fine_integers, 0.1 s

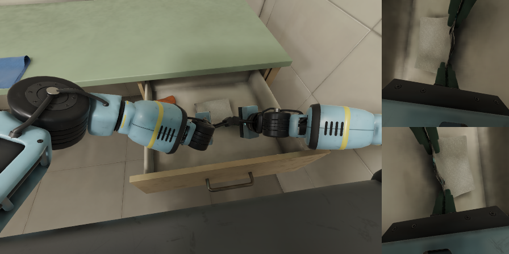R 553 -228 647, 61 29 -74, 77 1 64, 3. L 548 -124 646, 60 -30 -74, -78 -1 -63, 3. Base. Head -8 58. Camera 216 -9 1180, 52 -7 -85, -14 -99 0
55267,-22841,64669,17901,20035,9632,326,54773,-12426,64642,-18175,20066,-9679,335,0,0,0,-1403,10138

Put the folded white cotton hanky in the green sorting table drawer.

54971,-22900,64281,18057,20135,9538,327,54378,-12472,64256,-18308,20170,-9525,340,1,-4,0,-1386,10124
